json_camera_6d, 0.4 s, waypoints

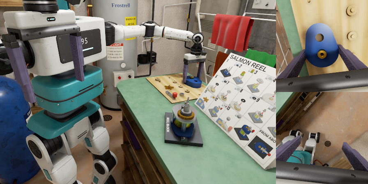R -196 -17 437, -1 89 45, -53 38 -76, 128. L 343 -81 1147, -1 89 45, -94 15 -32, 95. Base. Camera 476, 1 -89 -45
{"right": {"position": [-0.196, -0.017, 0.437], "rotation": [0.851, 0.248, -0.463, -0.525, 0.379, -0.762], "gripper": 0.128}, "left": {"position": [0.343, -0.081, 1.147], "rotation": [0.348, 0.428, -0.834, -0.937, 0.146, -0.316], "gripper": 0.095}, "base": [0.000, 0.000, 0.000]}

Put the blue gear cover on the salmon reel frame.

{"right": {"position": [-0.197, -0.017, 0.437], "rotation": [0.851, 0.248, -0.463, -0.525, 0.379, -0.762], "gripper": 0.128}, "left": {"position": [0.335, -0.130, 1.101], "rotation": [0.331, 0.430, -0.840, -0.944, 0.140, -0.300], "gripper": 0.082}, "base": [0.000, 0.000, 0.000]}
